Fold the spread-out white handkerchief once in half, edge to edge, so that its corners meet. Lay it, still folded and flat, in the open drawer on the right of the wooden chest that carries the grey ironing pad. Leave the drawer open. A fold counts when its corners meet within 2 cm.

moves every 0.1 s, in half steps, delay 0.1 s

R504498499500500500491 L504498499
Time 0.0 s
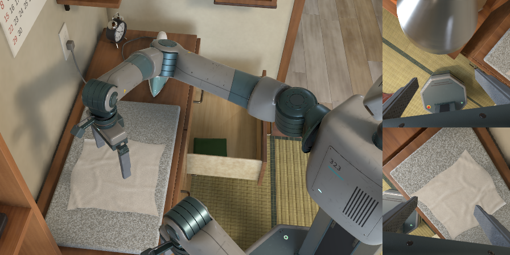C550 R448757433500600500437500578128e485719503 L501748344500600500437500578128e565698291

R501504498500506500500
R500516492500514500485
R498532484500524500500
R496546476500534500485
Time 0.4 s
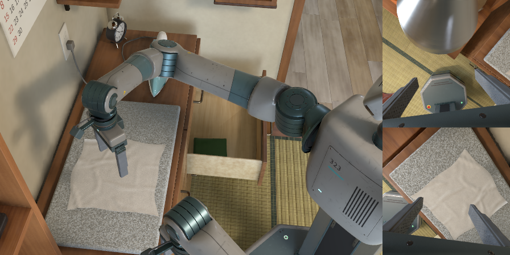C550 R447758432500600500440500580104e485719503 L501748344500600500437500578128e565698291

R493554473500540500500
R493558471500542500485
R493558471500544502500
R495560470500544502484
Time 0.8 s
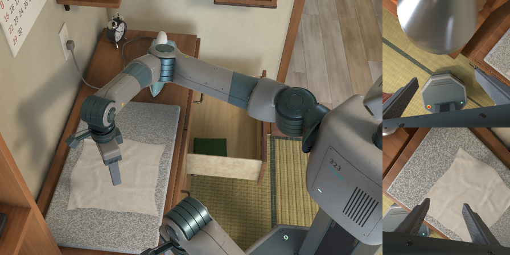C550 R446767428501600500459500591074e483722501 L501748344500600500437500578128e565698291

R493560471500546502500
R493560471498546500485
R493558471498544500500 L502498501
R494556475500544500497
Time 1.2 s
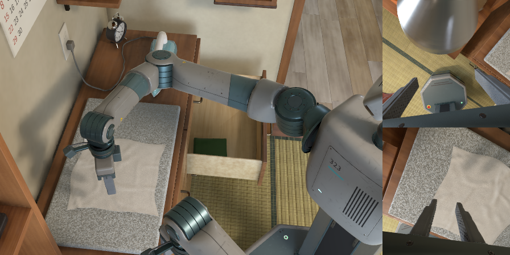C550 R444777423500600500484500599043e482726498 L501748344500600500437500578128e565698291

R496560474500538500500
R496570476500526502500
R497574478500516502500
R498568484
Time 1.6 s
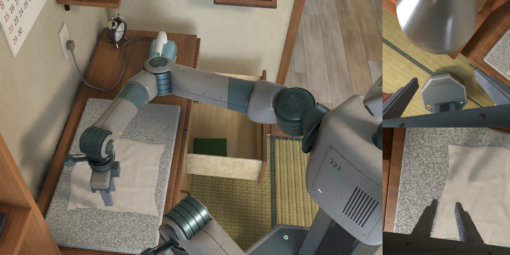C550 R443788419500600500503500600040e481730495 L501748344500600500437500578128e565698291

R500548490
R501526494498500500500
R501508498
hold
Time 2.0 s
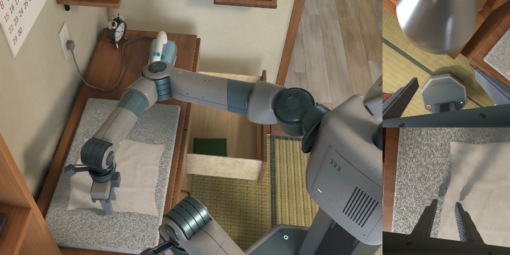C550 R442796417500600500505500600040e481733493 L501748344500600500437500578128e565698291

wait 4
R504496499
R506494499
hold
R504496499
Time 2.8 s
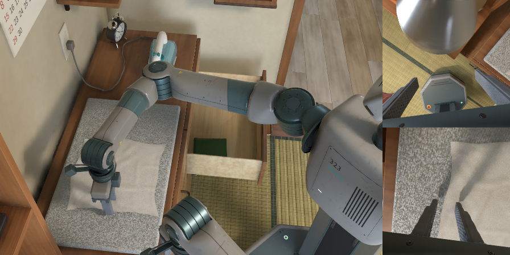C550 R443796417500600500505500600040e481733493 L501748344500600500437500578128e565698291

hold
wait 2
Re498510492
Re500524490
Re504542491
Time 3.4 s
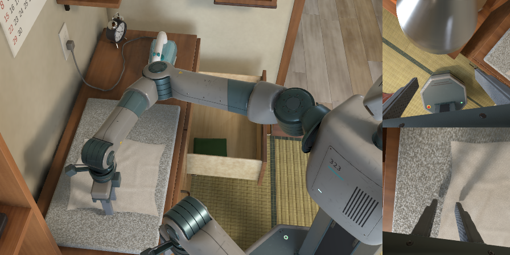C550 R443796417500600500505500600040e481733493 L501748344500600500437500578128e565698291

Re505552486
Re504552483
Re506554482
Re505554478
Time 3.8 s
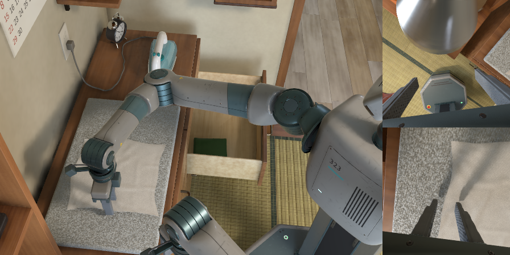C550 R443796417500600500505500600040e482740492 L501748344500600500437500578128e565698291

Re506558476
Re508560473
Re509562471
hold
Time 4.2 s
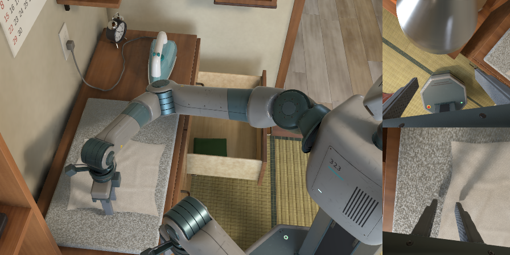C550 R443796417500600499505501600040e483749490 L501748344500600500437500578128e565698291

hold
hold
L504498499
hold
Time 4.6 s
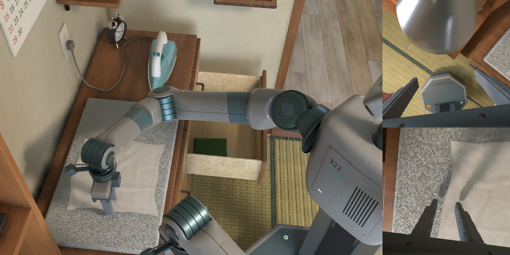C550 R443796417500600500505500600040e484754487 L501748344500600500437500578128e565698291

hold
R502498500500500500479
R503502497500500502500
R503508495e497496497
R503512495e496490499
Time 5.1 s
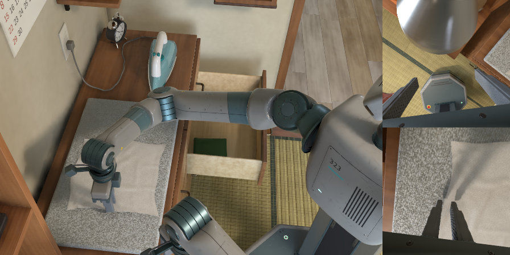C550 R443796417500600500505500600019e484754487 L501748344500600500437500578128e565698291

R501512498e497488503
R502512500500500500500e497488503
R502512501e497488505
R502512501e497488505
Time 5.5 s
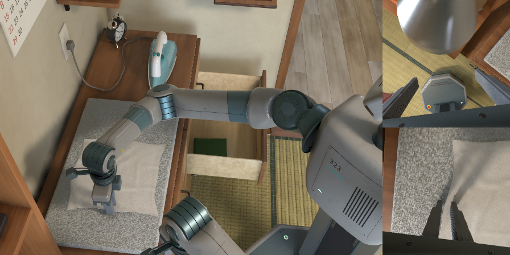C550 R443799417500600500505500600019e484752488 L501748344500600500437500578128e565698291

R502512500e497488505
R504512499
R504512499
R502498500
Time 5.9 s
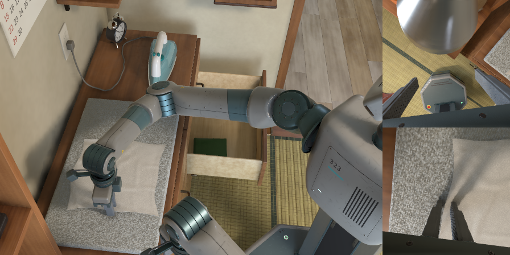C550 R443800417500600500505500600019e483750489 L501748344500600500437500578128e565698291

hold
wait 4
R504500501
hold
R503502505
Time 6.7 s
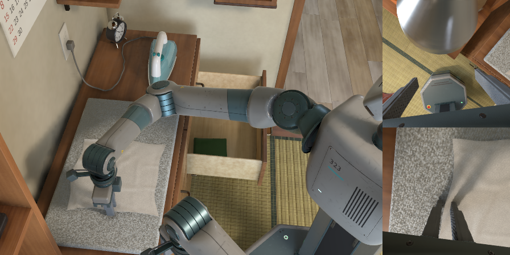C550 R443800417500600500505500600019e483750489 L501748344500600500437500578128e565698291

R504502509500500500491
R503502514
R504502516500500500483
hold
